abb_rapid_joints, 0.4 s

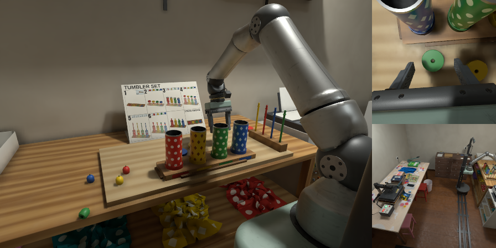R joints 1 39 -5 86 2 72 -7, 558 -52 105, -29 0 -96, -1 100 0, 75. Torso joints 468. Base. Camera -148 447 419, 86 -40 -33, -42 -91 1
MoveAbsJ [1.4,38.6,-5.4,86.2,1.6,71.9,-7.2], vmax, fine, tool0;
g_MoveTo 75.4;
Set_torso [468.0];
Set_base [0.0,0.0,0.0];

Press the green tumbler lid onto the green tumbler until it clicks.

MoveAbsJ [1.8,39.6,-5.3,87.7,2.0,67.7,-7.5], vmax, fine, tool0;
Set_base [0.0,0.1,0.0];
